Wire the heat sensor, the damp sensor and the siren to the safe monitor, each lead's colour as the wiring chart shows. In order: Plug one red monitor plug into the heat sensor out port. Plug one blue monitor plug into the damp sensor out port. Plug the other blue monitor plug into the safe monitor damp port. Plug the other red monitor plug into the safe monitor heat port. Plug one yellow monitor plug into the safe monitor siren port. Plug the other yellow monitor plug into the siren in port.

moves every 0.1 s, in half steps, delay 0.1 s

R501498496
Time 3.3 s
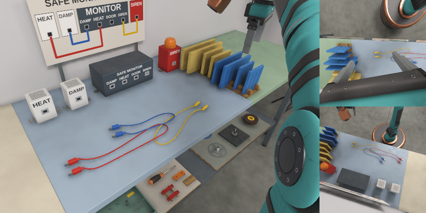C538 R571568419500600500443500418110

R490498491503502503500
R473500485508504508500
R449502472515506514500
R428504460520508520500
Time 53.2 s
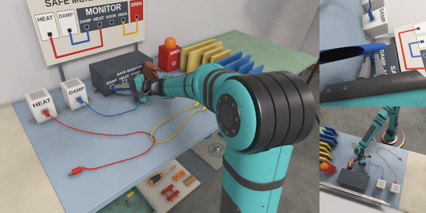C538 R452633449405522523479403508014

hold
hold
hold
R491502504
hold
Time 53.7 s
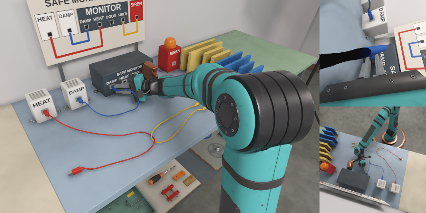C538 R451633450405522523479403508014

R488502505
R491504504
hold
hold
R493506502
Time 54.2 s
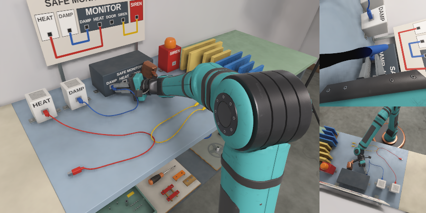C538 R451633450405522523479403508013

hold
R496504501
R499502498
R501502496
hold
R501502496
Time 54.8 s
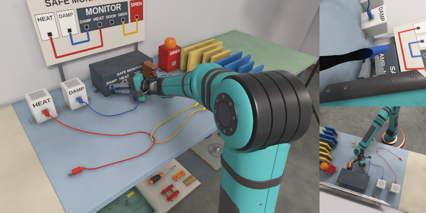C538 R451633450405522524479402508013

hold
hold
R501502496499500498514
hold
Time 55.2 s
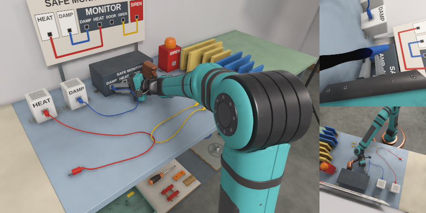C538 R451633450405522524480402508013

hold
hold
R507494496
R520492495501498498500
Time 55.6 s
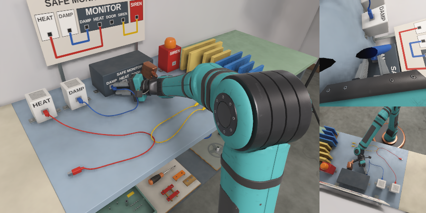C538 R451633450406523524479403508027

R537486491504496499500
R553476487511490499500
R559462479518484496500
R560448468524476494500
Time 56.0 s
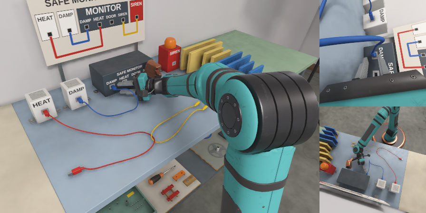C538 R457631449405523522478403505027

R553438456529472493500
R549432447533468494500
R544432437535466493500
R540432428537464493500
